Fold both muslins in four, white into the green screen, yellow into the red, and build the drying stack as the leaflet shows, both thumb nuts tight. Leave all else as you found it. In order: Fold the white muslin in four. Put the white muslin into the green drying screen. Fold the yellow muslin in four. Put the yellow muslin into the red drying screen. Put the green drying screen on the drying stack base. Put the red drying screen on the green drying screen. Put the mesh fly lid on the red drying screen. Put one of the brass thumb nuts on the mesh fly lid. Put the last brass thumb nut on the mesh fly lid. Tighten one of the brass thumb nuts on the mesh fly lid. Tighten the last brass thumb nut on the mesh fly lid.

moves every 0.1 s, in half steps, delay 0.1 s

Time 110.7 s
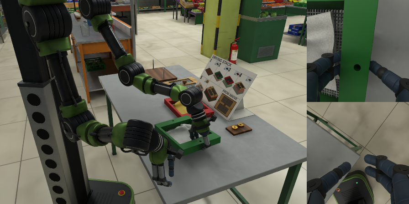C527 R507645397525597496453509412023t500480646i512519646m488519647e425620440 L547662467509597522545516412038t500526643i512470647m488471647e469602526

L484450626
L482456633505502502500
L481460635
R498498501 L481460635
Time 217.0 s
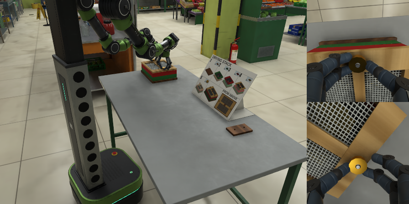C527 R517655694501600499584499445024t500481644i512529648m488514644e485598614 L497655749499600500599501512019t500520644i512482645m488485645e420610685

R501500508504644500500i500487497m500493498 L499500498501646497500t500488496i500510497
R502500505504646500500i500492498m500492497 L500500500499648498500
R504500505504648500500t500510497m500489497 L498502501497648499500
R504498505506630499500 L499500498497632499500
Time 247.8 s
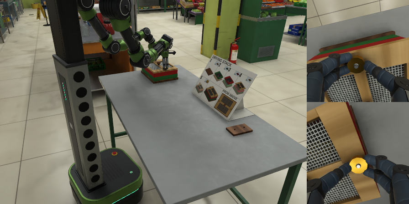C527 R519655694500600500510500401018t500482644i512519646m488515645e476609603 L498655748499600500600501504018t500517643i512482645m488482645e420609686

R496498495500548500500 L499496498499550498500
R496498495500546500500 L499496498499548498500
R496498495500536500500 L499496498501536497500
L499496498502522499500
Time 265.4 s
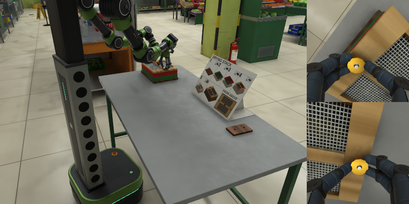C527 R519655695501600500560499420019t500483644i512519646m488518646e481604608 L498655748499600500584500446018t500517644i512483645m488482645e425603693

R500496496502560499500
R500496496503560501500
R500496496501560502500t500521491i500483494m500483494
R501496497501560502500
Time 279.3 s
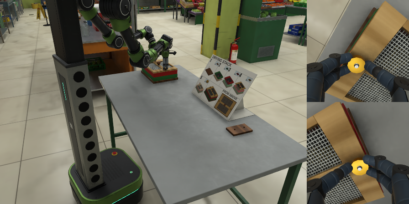C527 R520655695500600500504500400018t500483643i512516645m488520645e476609603 L498655748500600500577500436018t500518644i512483645m488482645e426602695

hold
hold
R499498498500500500500
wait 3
Rt500519491i500486495 Lt500480491i500516494m500516494
R497498497t500509497i500493498m500491498 Lt500490496i500508497m500508497
R495498498502504499500t500499500i500501500m500500501 Lt500501500i500500501m500500501
Rt500498500i500501500m500501500 L498496496t500502500i500498500m500499500
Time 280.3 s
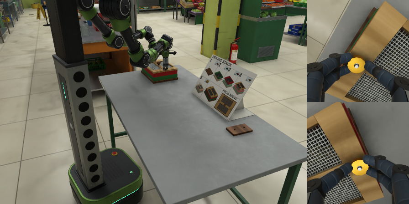C527 R520655695500600500505500400018t500483643i512517645m488520646e476608604 L498655748500600500577500436019t500518644i512482645m488482645e426602695

Rt500497500i500503500m500502500 Lt500503500i500497500m500497500
R495500498t500497500i500503500m500503499 Lt500503500i500497500m500497500
Rt500490501i500510500m500509500 Lt500509500i500491500m500491500
Rt500488501i500514500m500511500 Lt500512501i500487500m500488500
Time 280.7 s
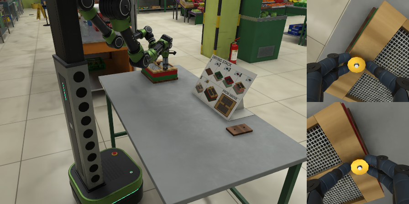C527 R519655695500600500504500400025t500480644i512520646m488523646e475609603 L497655748500600500577500436026t500522644i512479646m488479646e426602695

Rt500489501i500515500m500508500 Li500490500m500490500
Ri500507501
Ri500501501m500502501
hold
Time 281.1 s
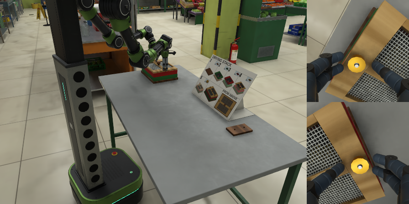C527 R519655695500600500504500400050t500467645i512534647m488533646e475609603 L497655748500600500576500436049t500533645i512468646m488467646e426602695

R498496496 L499496498t500501500
R498484496 L499484498
R498466496 L499464498
R498440490 L492438497502500499500
R496414480500498500500t500499501 L481412497504500498500
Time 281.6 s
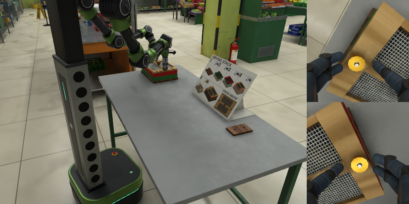C527 R519652695500600500504500400050t500467645i512533647m488533647e475609603 L498652748500600500576500436049t500534645i512468646m488467646e426602695

R488404453500490500500 L452406500510502493500
R479410418498478501500 L418412502522506486500
R472426388498466501500 L385426503531508482500i500499501m500500501
R467438368498462501500 L366438503536508477500
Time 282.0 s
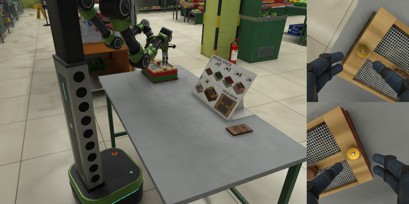C527 R518640690500600501508501400051t500466646i512533647m488533647e475610601 L492640749504600505576501435049t500534645i512468646m488467646e422605693

R464444361498460501500 L356444505538508477500
R463448359498460501500 L354448506538508477500
R468454370498462501500 L365454506537508479500
R473460385498466501500 L382460505532506484500
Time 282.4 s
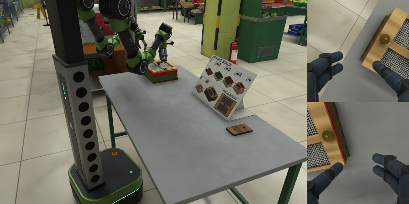C527 R511629667501600501531501405051t500466646i512533647m488533647e471616588 L468629751519595526573505432050t500534645i512466647m488467647e404616681

R480472417498474501500 L414470503523504488500
R488484448 L450482500
L478492499
hold
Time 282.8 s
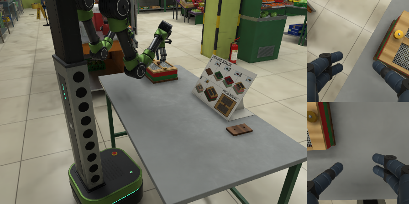C527 R509625654501600501542500409051t500466646i512533647m488533647e470618584 L456625751526589537572508431050t500534645i512466647m488467647e398618676

hold
hold
hold
hold
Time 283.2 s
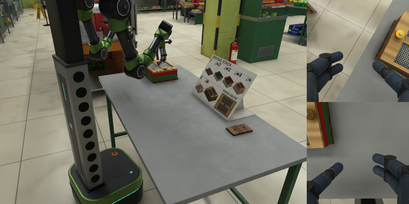C527 R509625654500600500543500410051t500466646i512533647m488533647e470618583 L455625752526589537572508431050t500534645i512466647m488467647e398619676

hold
R499498498 L499498498
hold
hold
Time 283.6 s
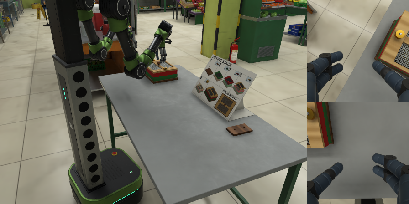C527 R508625654500600500543500410051t500466646i512533647m488533647e470618584 L455625752526589537572508431050t500534645i512466647m488467647e398619676

hold
hold
hold
hold
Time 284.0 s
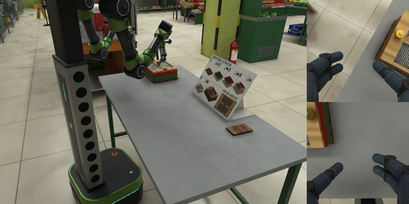C527 R508625654500600500543500410051t500466646i512533647m488533647e470618584 L455625752526589537572508431050t500534645i512466647m488467647e398619676

done
